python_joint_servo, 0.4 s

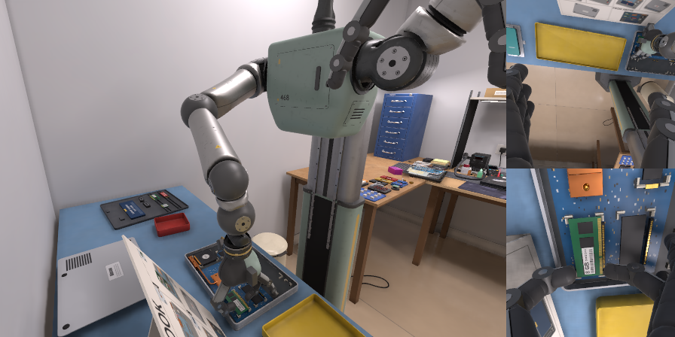R joints 70 -12 -108 63 -69 -8 -12, 427 121 25, -6 0 -100, -100 4 6, 27, tips 0 -24 128, 23 83 142, 0 21 130, -23 83 143. L joints -5 138 21 117 -74 47 -134, 412 364 513, 0 0 -100, 0 -100 0, 126, tips 0 76 145, 23 -74 147, 0 -74 147, -23 -74 147. Torso joints 852. Base. Camera 690 464 482, -62 -73 -28, -77 64 3
right.servo_j([1.216, -0.205, -1.891, 1.102, -1.206, -0.142, -0.208])
right.gripper.move(0.027)
right.move_thumb(0.000, -0.024, 0.128)
right.move_index(0.023, 0.083, 0.142)
right.move_middle(0.000, 0.021, 0.130)
right.move_ring(-0.023, 0.083, 0.143)
left.servo_j([-0.087, 2.411, 0.375, 2.036, -1.289, 0.827, -2.344])
left.gripper.move(0.126)
left.move_thumb(0.000, 0.076, 0.145)
left.move_index(0.023, -0.074, 0.147)
left.move_middle(0.000, -0.074, 0.147)
left.move_ring(-0.023, -0.074, 0.147)
torso.move(0.852)
base.move(0.000, 0.000, 0.000)

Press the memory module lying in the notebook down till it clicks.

right.servo_j([1.225, -0.200, -1.883, 1.115, -1.217, -0.141, -0.200])
right.gripper.move(0.029)
right.move_thumb(0.000, -0.025, 0.129)
right.move_index(0.023, 0.099, 0.132)
right.move_middle(0.000, 0.022, 0.130)
right.move_ring(-0.023, 0.099, 0.132)
